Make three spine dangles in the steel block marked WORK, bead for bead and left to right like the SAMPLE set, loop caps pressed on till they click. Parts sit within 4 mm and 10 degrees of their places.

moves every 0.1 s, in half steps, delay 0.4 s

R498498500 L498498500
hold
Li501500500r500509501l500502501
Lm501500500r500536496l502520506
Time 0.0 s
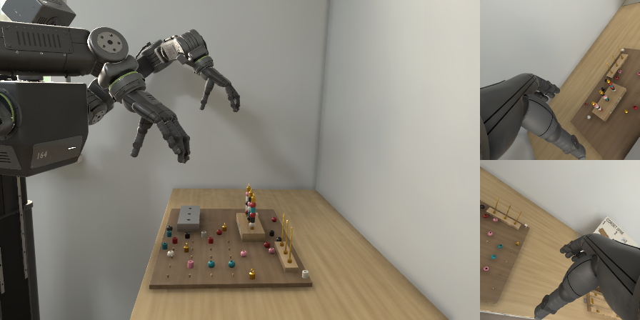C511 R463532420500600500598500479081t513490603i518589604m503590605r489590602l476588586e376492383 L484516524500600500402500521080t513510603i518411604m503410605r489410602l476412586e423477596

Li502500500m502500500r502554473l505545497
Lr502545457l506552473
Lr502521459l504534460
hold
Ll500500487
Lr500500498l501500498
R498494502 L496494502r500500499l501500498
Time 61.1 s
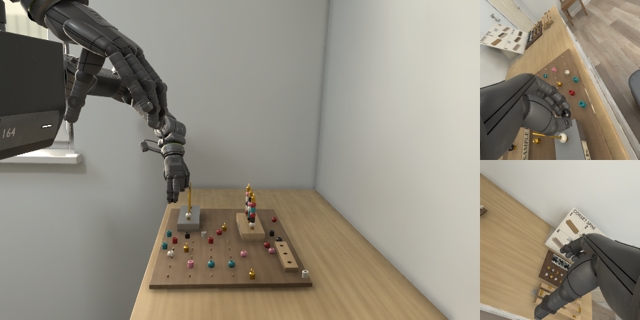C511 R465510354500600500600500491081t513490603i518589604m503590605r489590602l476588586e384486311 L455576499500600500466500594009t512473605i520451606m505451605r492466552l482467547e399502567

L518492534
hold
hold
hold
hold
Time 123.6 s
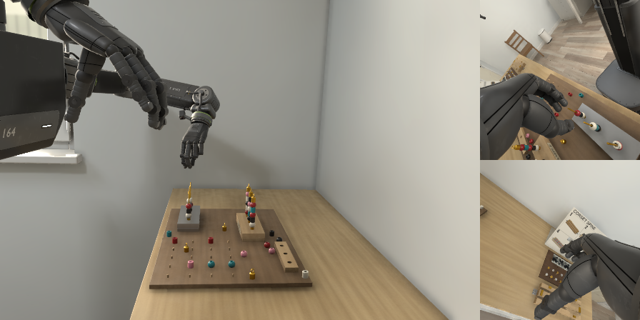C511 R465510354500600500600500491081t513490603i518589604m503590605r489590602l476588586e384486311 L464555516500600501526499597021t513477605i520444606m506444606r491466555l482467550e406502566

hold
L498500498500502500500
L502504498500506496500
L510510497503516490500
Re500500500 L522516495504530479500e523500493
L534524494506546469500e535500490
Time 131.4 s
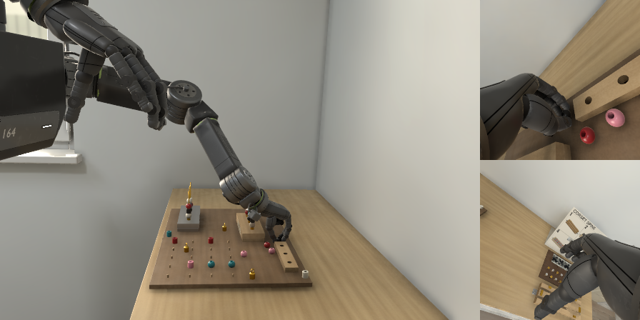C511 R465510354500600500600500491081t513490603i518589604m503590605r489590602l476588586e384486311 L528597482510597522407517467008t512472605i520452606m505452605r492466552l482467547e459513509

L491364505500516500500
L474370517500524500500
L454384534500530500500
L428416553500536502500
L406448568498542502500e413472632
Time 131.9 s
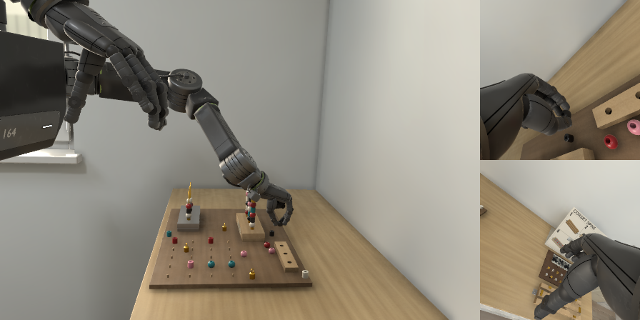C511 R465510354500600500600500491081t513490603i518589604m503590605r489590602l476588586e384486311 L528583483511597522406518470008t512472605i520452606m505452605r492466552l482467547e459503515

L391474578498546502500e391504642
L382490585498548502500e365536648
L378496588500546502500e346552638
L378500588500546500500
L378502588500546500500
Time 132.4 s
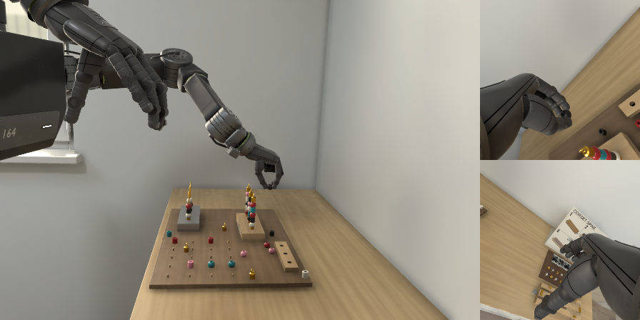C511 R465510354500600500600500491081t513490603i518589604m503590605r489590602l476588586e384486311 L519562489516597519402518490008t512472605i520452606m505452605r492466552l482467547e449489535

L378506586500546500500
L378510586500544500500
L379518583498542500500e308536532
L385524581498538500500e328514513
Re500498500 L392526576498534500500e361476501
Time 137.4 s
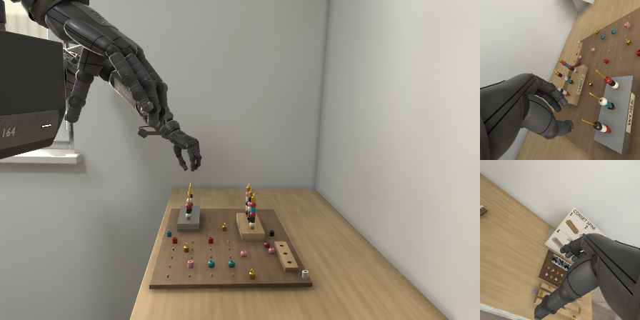C511 R465510355500600500600500491081t513490603i518589604m503590605r489590602l476588586e384486311 L462560529524597505419517556021t512478604i520444606m505443605r492466555l482468550e378482566

hold
hold
hold
hold
hold
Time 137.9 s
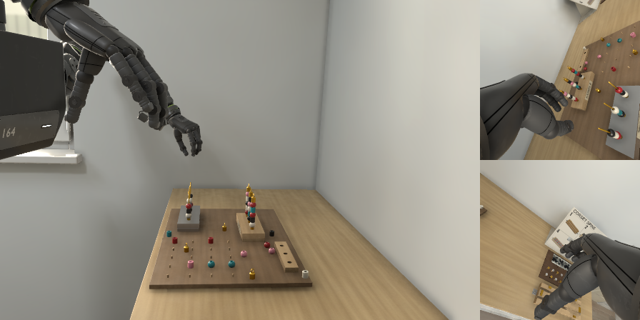C511 R465510354500600500600500491081t513490603i518589604m503590605r489590602l476588586e384486311 L463551528524597505419517556022t512478604i520444606m505443605r492466555l482468550e380465561

L498498498496498500500
L498498496492492503500
L499500492485486508500
L501500488479478511500
L502500484472472516500e508508503
L503500477464466519500e509510505
L505498475458458521500e513510504
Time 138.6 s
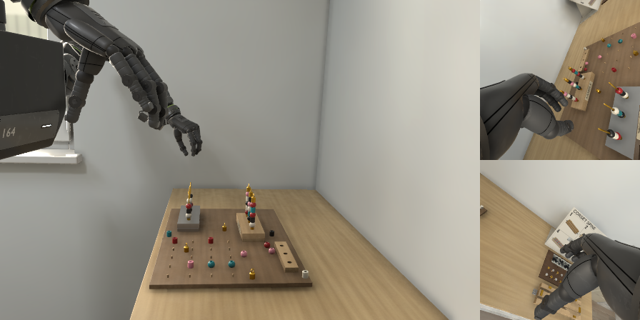C511 R465510354500600500600500491081t513490603i518589604m503590605r489590602l476588586e384486311 L463550528523597503418518555022t512478604i520444606m505443605r492466555l482468550e380465561

L507498471451452526500
L508496469445444529500e509518509
L510494467439438532500e507526511
L512492464434432536500e509528511
L516490464428426539500e513526510
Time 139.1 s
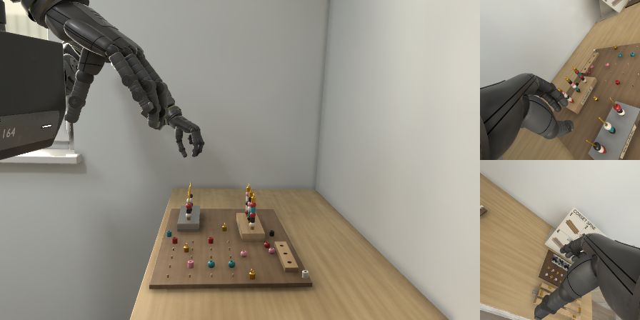C511 R465510355500600500600500491081t513490603i518589604m503590605r489590602l476588586e384486311 L463551524515598489409518537022t512478604i520444606m505443605r492466555l482468550e382467562

L518490464425422544500e515526510
L520490463421416546500e515530510
L522488465420412550500e515532510
L522488467416408555500e517532510
L523490471414404557500e517532510
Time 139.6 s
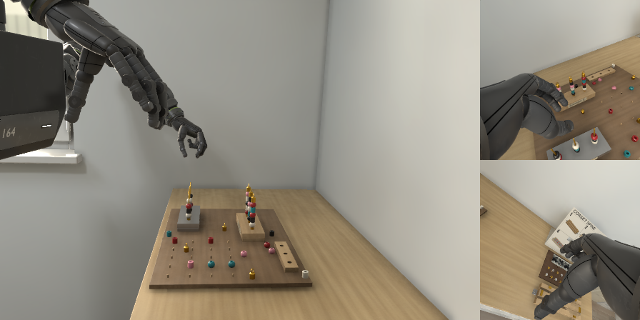C511 R465509355500600500600500491081t513490603i518589604m503590605r489590602l476588586e384486311 L466549516506586450401498486022t512478604i520444606m505443605r492466555l482468550e384471564

L521494475415400561500e517534510
L519496477415398563500e519536508
L518500482415396565500e519536508
L512504482416394567500e521536505
L506508483418394571500e521538505
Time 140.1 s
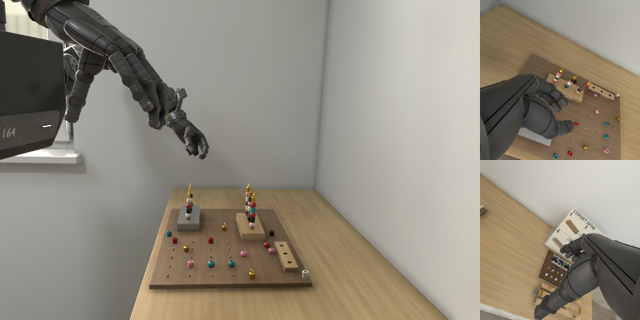C511 R465509354500600500600500491081t513490603i518589604m503590605r489590602l476588586e384486311 L471546508524551417434446448022t512478604i520444606m505443605r492466555l482468550e387477566

L500510484420394572500e519536506
L494514485424394574500
L488516483429396575500
L479516480431398577500
L473516477435400577500
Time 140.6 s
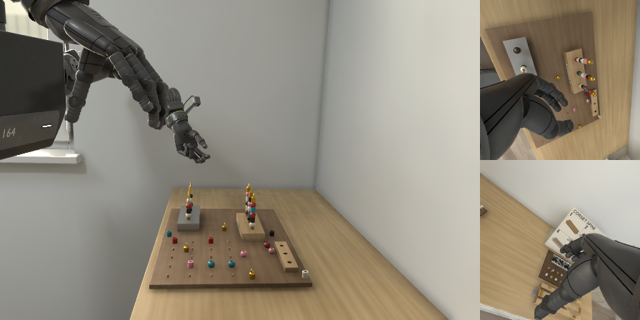C511 R465510354500600500600500491081t513490603i518589604m503590605r489590602l476588586e384486311 L476546504568524430505404472022t512478604i520444606m505443605r492466555l482468550e391485567

L469514474441402576500
L464512472447406575500
L462508470451410575500
L460506471454416572500
L460502469458420570500
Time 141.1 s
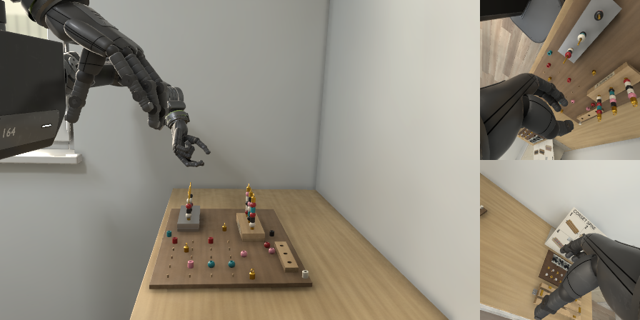C511 R465510354500600500600500491081t513490603i518589604m503590605r489590602l476588586e384486311 L475549502587542475549424543022t512478604i520444606m505443605r492466555l482468550e395492568

L460500469464426567500
L462496468469432562500
L466494470473438558500
L468492472476444553500
L473490475480450549500
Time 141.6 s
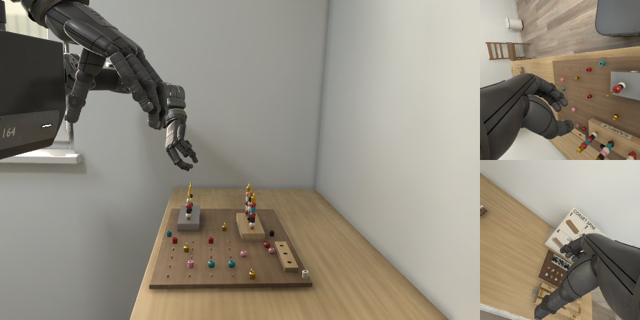C511 R465510354500600500600500491081t513490603i518589604m503590605r489590602l476588586e384486311 L467552497562579503533471590022t512478604i520444606m505443605r492466555l482468550e398498567

L475490479485456542500
L478490483488464536500
L482492484489472528500
L486494488493478521500
L489496491494484515500
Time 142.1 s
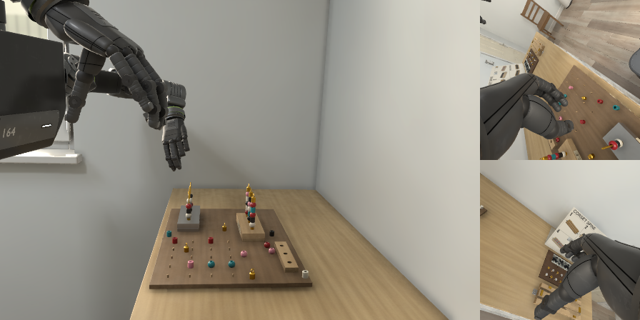C511 R465510354500600500600500491081t513490603i518589604m503590605r489590602l476588586e384486311 L459552491522597505496496600022t512478604i520444606m505443605r492466555l482468550e401502567

hold
L496498499499496504500
hold
hold
hold
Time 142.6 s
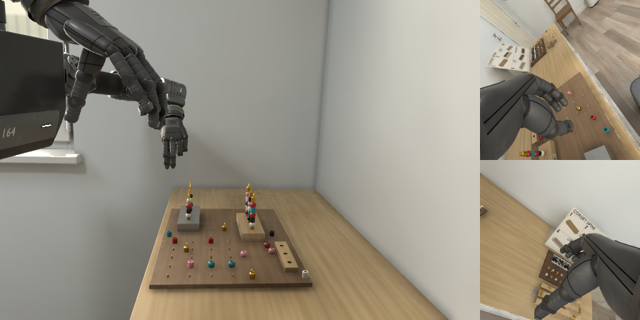C511 R465510354500600500600500491081t513490603i518589604m503590605r489590602l476588586e384486311 L455551487502600501476500597022t512478604i520444606m505443605r492466555l482468550e403504566

L498516500
L498536500
L498572500e500532498
L498600500
L498624500
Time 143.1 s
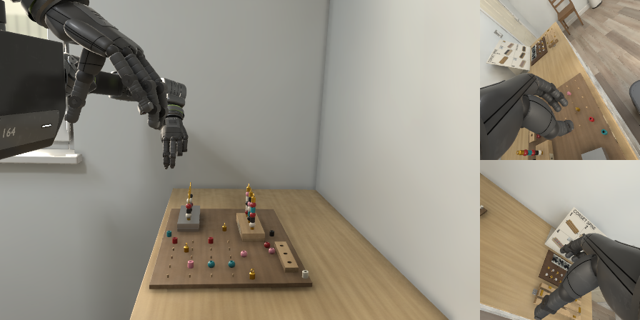C511 R465510354500600500600500491081t513490603i518589604m503590605r489590602l476588586e384486311 L454551487500600500474500597022t512478604i520444606m505443605r492466555l482468550e403504566

L498634500
L496638500
L496630500
L496606500
L496578500
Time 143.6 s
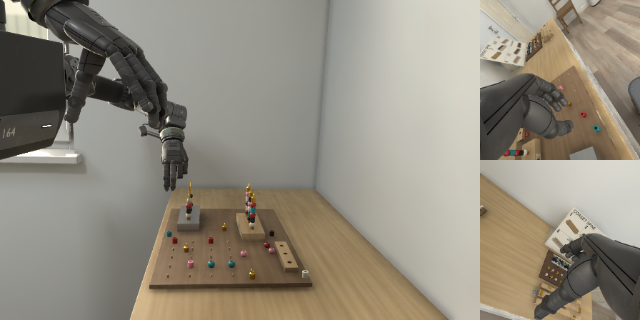C511 R465510354500600500600500491081t513490603i518589604m503590605r489590602l476588586e384486311 L455565487500600500474500597022t512478604i520444606m505443605r492466555l482468550e403511565

L498544500
L498520500
hold
hold
hold
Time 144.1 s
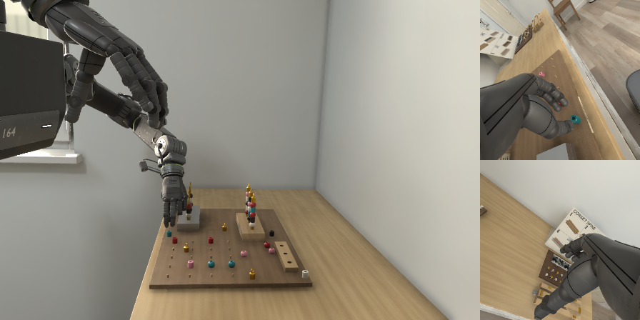C511 R465510354500600500600500491081t513490603i518589604m503590605r489590602l476588586e384486311 L454591487500600500474500597022t512478604i520444606m505443605r492466555l482468550e403524562

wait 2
L498510502
L498520502
L498530502
L498530502500502500500
L498522500
L498512500
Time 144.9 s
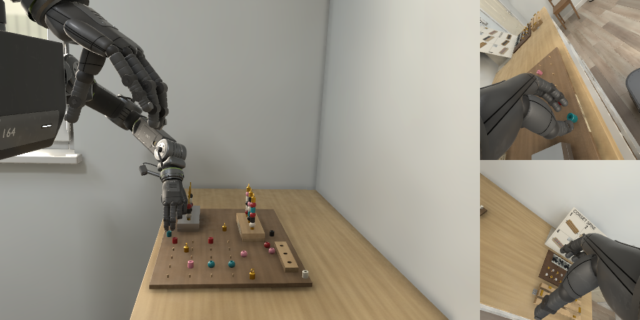C511 R465510354500600500600500491081t513490603i518589604m503590605r489590602l476588586e384486311 L455593487500600500474500597022t512478604i520444606m505443605r492466555l482468550e403525561

hold
Lt500497500i500504500m500502500
Lt500495500i500506500m500504500
Lm500504500
Lt500495500i500507499m500504500
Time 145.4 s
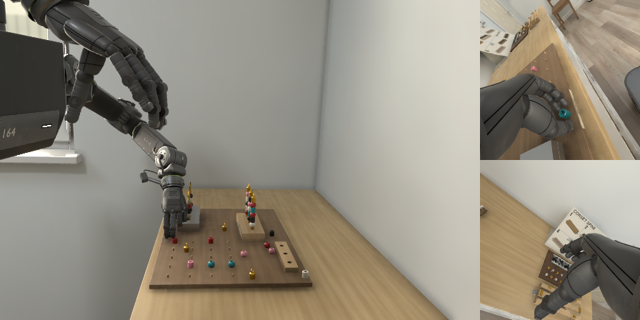C511 R465510354500600500600500491081t513490603i518589604m503590605r489590602l476588586e384486311 L455598487500600500475500597022t512478604i520444606m505443605r492466555l482468550e403528560

Lt500495500i499507499m500504500
Lt500495500m500504500
Lt500495500i500505500m500505500
Lt500498499i500499500m500501500
Lt501494498i499502499m500501499r500500499l500500499
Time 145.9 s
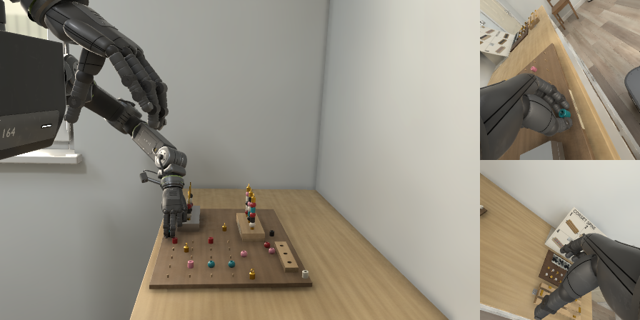C511 R465510354500600500600500491081t513490603i518589604m503590605r489590602l476588586e384486311 L455598487500600500475500597012t512473605i520449606m505448605r492466555l482468550e403528560

Li499501499r500500498l500499498
Lt501493498i499503499m500503499r500500497
Ll501500498
hold
Lr500499498l500500499
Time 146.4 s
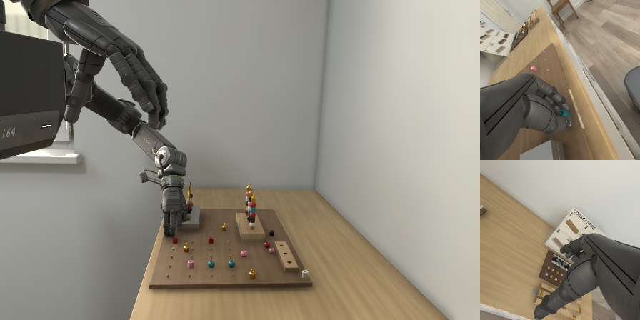C511 R465510354500600500600500491081t513490603i518589604m503590605r489590602l476588586e384486311 L455598487500600500475500597007t512472605i520453605m505450605r492466555l482468550e403528560

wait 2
L498488500
L498470500
L502442504
L505420509
L510398517
L511386521
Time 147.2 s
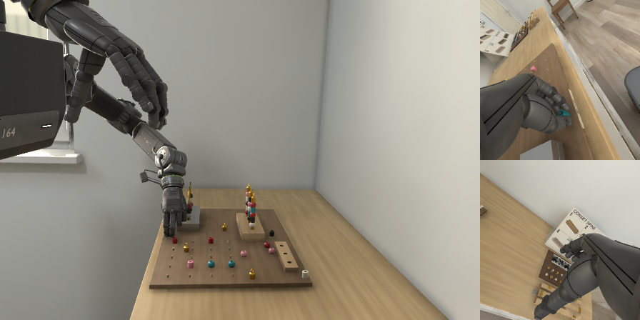C511 R465510354500600500600500491081t513490603i518589604m503590605r489590602l476588586e384486311 L455597487500600500475500597006t512471605i520453605m505450605r492465551l482467547e403528560

L518382530
L525390541
L537418556
L545450567
L540482562
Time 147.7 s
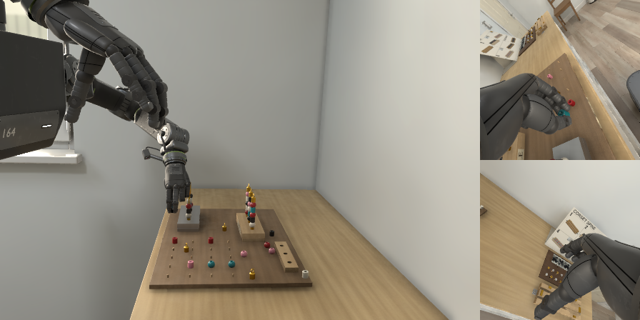C511 R465510354500600500600500491081t513490603i518589604m503590605r489590602l476588586e384486311 L456579490500600500475500597006t513471605i520453605m505450605r492465551l482467547e403518564

L530500549
L516506528
hold
Lt500494499l500499499
hold
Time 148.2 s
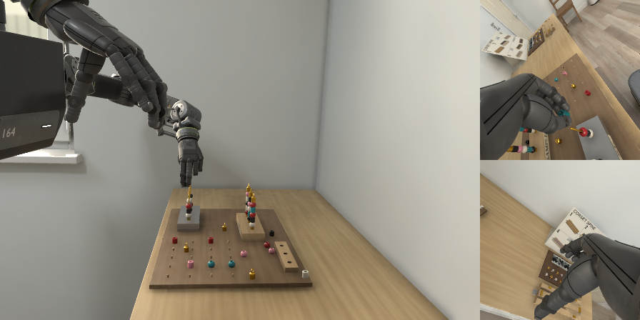C511 R465510354500600500600500491081t513490603i518589604m503590605r489590602l476588586e384486311 L464566501500600500475500597006t513471605i520453605m505450605r492465551l482467547e402508566

hold
hold
L496508499
L494516499
L494524499
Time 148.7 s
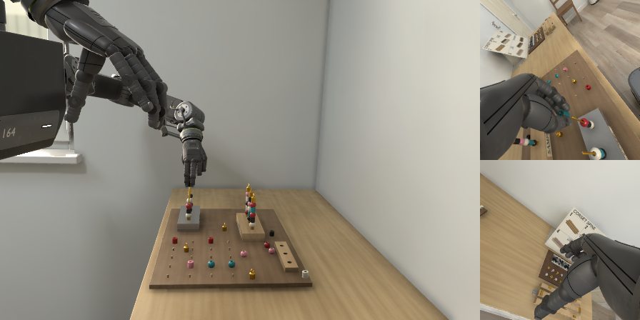C511 R465510354500600500600500491081t513490603i518589604m503590605r489590602l476588586e384486311 L465567504500600500475500597006t512471605i520453605m505450605r492465551l482466546e402508566

L496526500
L496536500
L496544500
L498546500
L498540500t500496499i500502500
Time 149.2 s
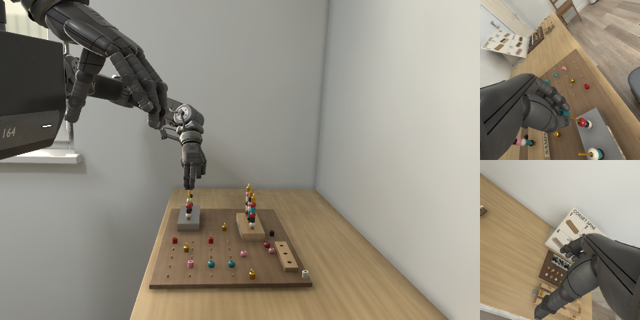C511 R465510354500600500600500491081t513490603i518589604m503590605r489590602l476588586e384486311 L465569503500600500475500597006t512470605i520453605m505450606r492465551l482466546e402508566

L498528500t500499500i500501500m500501500
Lt500501500i500499500m500499500
Lt500501500m500498500
Lt500502500i500497500m500498500
Lt500502500i500497500m500497500
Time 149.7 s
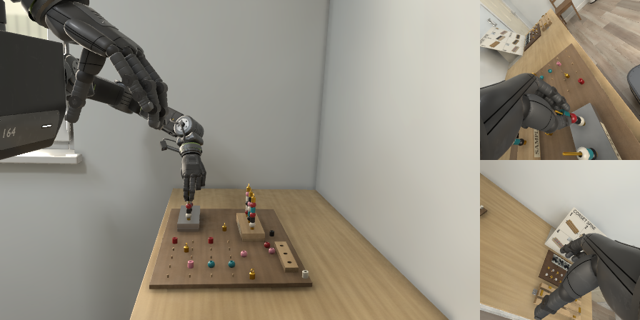C511 R465510355500600500600500491081t513490603i518589604m503590605r489590602l476588586e384486311 L465578503500600500475500597006t512471605i520453606m505450606r492465551l482466546e402513565

Lt500506500i500494500m500495500r500500501l500500501
Lt501504500m500497500r500500502l500501502
Li500496500l501501502
Lt501500499r500500502l501501502
Lr500500502l501501502
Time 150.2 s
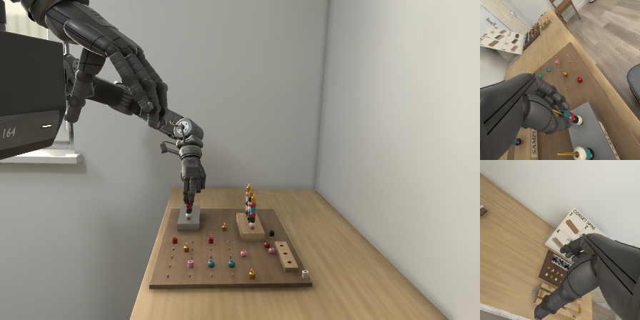C511 R465510354500600500600500491081t513490603i518589604m503590605r489590602l476588586e384486311 L465580503500600500475500597012t512473605i520450605m505447606r492465551l482466546e402514565

hold
hold
Lr500501501l500500501
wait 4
L498498498
hold
hold
hold
L498484500
L498466500t500503500i500497500m500498499
L498436500m500497499
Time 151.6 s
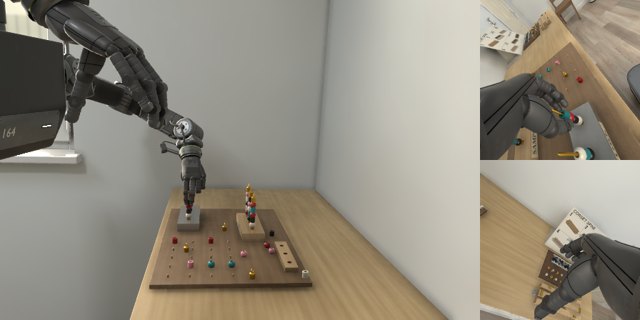C511 R465510354500600500600500491081t513490603i518589604m503590605r489590602l476588586e384486311 L465579503500600500475500597018t513476604i520445605m505445606r492466555l482468550e402514565

L501416496i500497500
L521426475
L544452448
L565496425498498500500
L578528414
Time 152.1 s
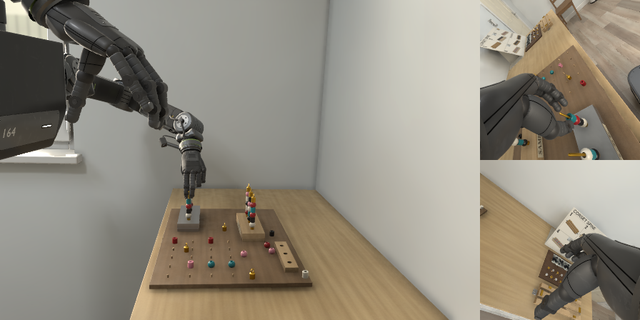C511 R465510355500600500600500491081t513490603i518589604m503590605r489590602l476588586e384486311 L465573503500600500475500597023t513479604i520443605m505443605r492466555l482468550e402511566

L582548409
L579556408
L577558408
L577558408
L580560410
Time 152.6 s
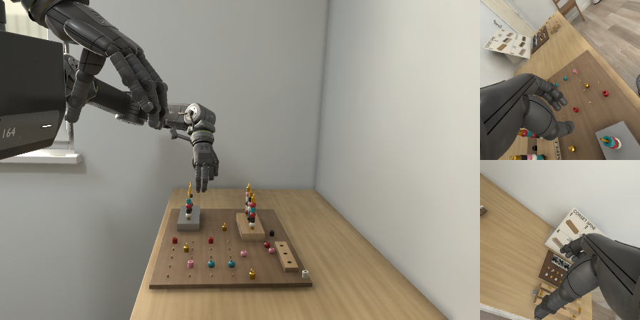C511 R465510355500600500600500491081t513490603i518589604m503590605r489590602l476588586e384486311 L476569492499600499474500597025t513479604i520442605m505442605r492466555l482468550e411522560

L580560410
L576558414
L567554421501498496500
L547550444
L528544466
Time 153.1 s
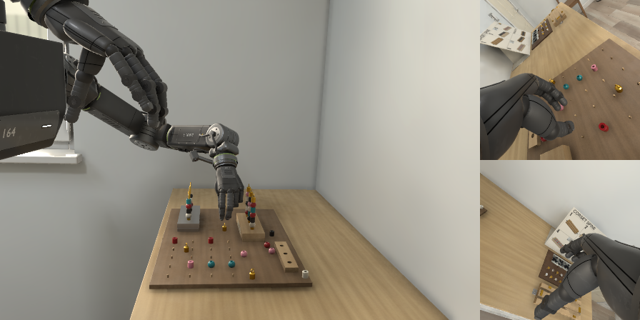C511 R465510354500600500600500491081t513490603i518589604m503590605r489590602l476588586e384486311 L493580473499600499474500597025t513479604i520442605m505442605r492466555l482468550e428539542

L512532486
hold
hold
hold
hold
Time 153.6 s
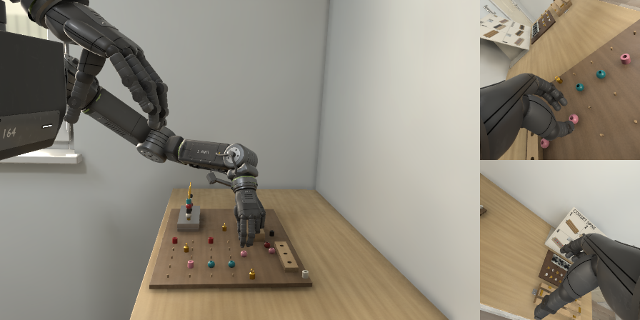C511 R465510354500600500600500491081t513490603i518589604m503590605r489590602l476588586e384486311 L504591460499600500474500596025t513479604i520442605m505442605r492466555l482468550e438544524

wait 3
L498498502
hold
hold
L499510504
L499520504500502500500
L497530504
L496530502
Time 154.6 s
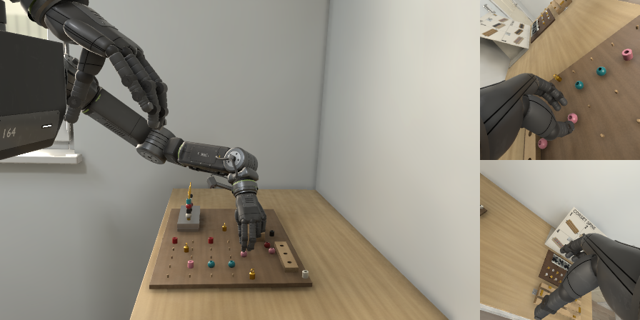C511 R465510354500600500600500491081t513490603i518589604m503590605r489590602l476588586e384486311 L505592460500600500473500596025t513479604i520442605m505442605r492466555l482468550e438545523

L496522502500502500500
L498512502
hold
Lt500497500i500503500m500502500
Lt500495500i500505500m500504500
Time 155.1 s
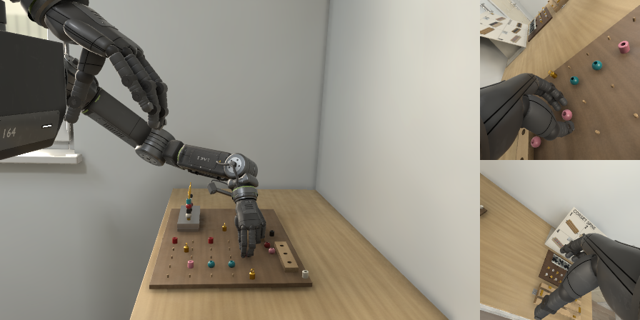C511 R465510354500600500600500491081t513490603i518589604m503590605r489590602l476588586e384486311 L504597460500600500474500597025t513479604i520442605m505442605r492466555l482468550e438546522

Lt500495500i500505500
Lt500496500i500506500m500504500
Lt500496500i500506500m500504500
Lt500496500i500506500m500504500
Lt500496500i500507499m500504500
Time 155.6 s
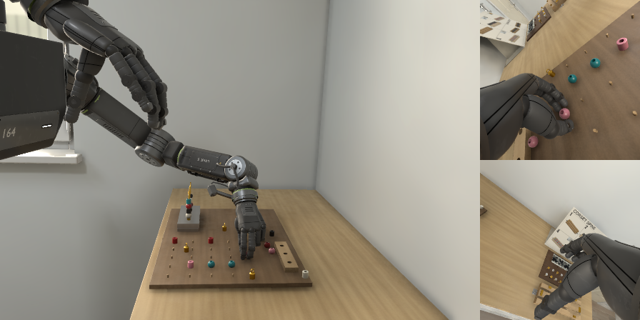C511 R465510354500600500600500491081t513490603i518589604m503590605r489590602l476588586e384486311 L504598460500600500475500597019t513476604i520445606m505444605r492466555l482468550e438546522

Lt500501500i500501499m500504500
Lm500505500
Lt500494498i499504499m500501499l500500499
Lt500492498r500500498l500500498
Lm500499499
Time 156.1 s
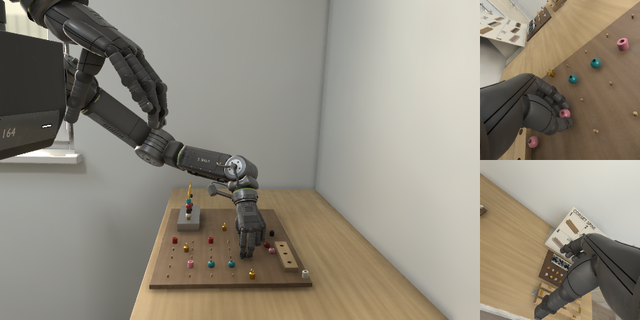C511 R465510354500600500600500491081t513490603i518589604m503590605r489590602l476588586e384486311 L505598460500600500475500597010t513473605i521451606m505450605r492466555l482468550e438546521

Lt501494499m500501500r500500497l500500498
Ll500499498
hold
hold
L496484502m500502499r500499499
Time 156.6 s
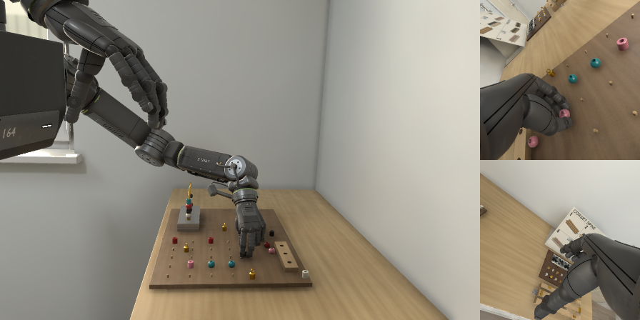C511 R465510354500600500600500491081t513490603i518589604m503590605r489590602l476588586e384486311 L505598460500600500475500597009t512473604i520452606m506450605r492466554l482468549e438546522

L493464509
L478442531
L459428557
L440422582
L429420597
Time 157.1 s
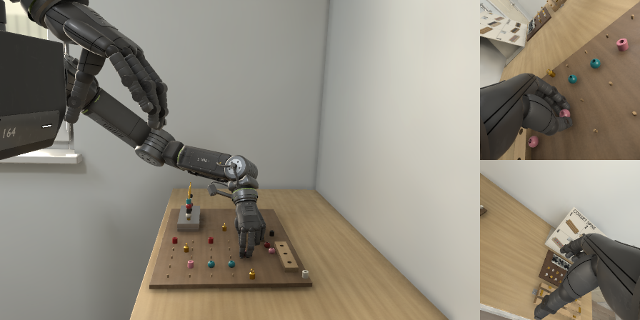C511 R465510354500600500600500491081t513490603i518589604m503590605r489590602l476588586e384486311 L504597460500600500475500597009t512473605i521452606m506450605r492466551l482467547e438546522

L426420604
L422424606
L421434609
L417444611
L415456615
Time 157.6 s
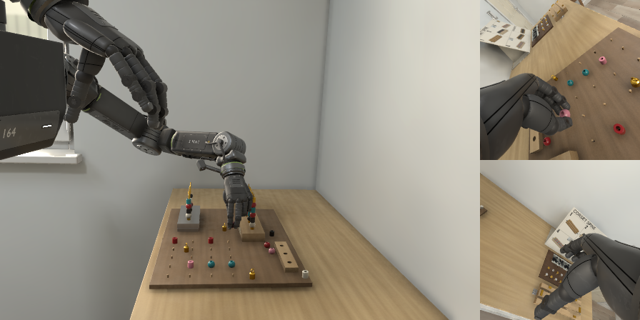C511 R465510354500600500600500491081t513490603i518589604m503590605r489590602l476588586e384486311 L495583474501600500475500597009t513473605i521452606m506450605r492465551l482467547e431541536

L414468619
L416476617
L421482610
L434486589
L452490566
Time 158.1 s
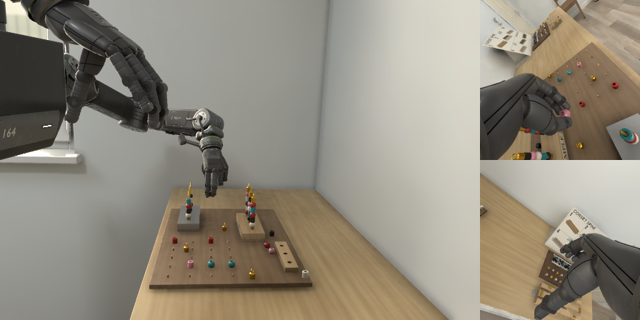C511 R465510354500600500600500491081t513490603i518589604m503590605r489590602l476588586e384486311 L479570496501600500475500597009t513473605i521452606m506450605r492465551l482467547e415527557

L471494540
hold
hold
hold
hold
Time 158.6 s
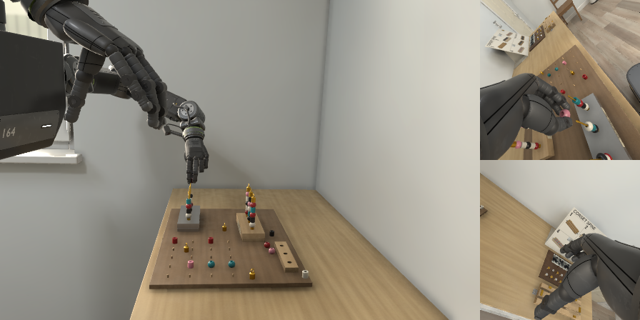C511 R465509355500600500600500491081t513490603i518589604m503590605r489590602l476588586e384486311 L465567515501600500475500597009t513473605i521452606m506450605r492465551l482467547e399501567

L498498500
hold
hold
L498498498
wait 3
L496508499
L496518497
L496526497
